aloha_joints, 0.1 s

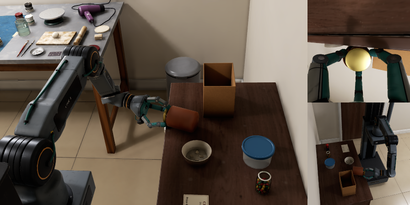R joints 7 77 76 -110 108 60, 534 -305 37, -34 -93 -12, 79 -36 50, 58, tips 0 -40 146, 33 17 146, -30 17 146. Torso joints 520. Camera -516 -436 921, 78 13 -61, 11 -99 -8
[0.127, 1.352, 1.331, -1.921, 1.891, 1.046, 0.41, 0.000, -0.040, 0.146, 0.033, 0.017, 0.146, -0.030, 0.017, 0.146, 0.520]

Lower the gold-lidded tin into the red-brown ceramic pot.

[0.128, 1.353, 1.329, -1.923, 1.891, 1.045, 0.48, 0.000, -0.045, 0.146, 0.038, 0.021, 0.146, -0.038, 0.022, 0.146, 0.520]
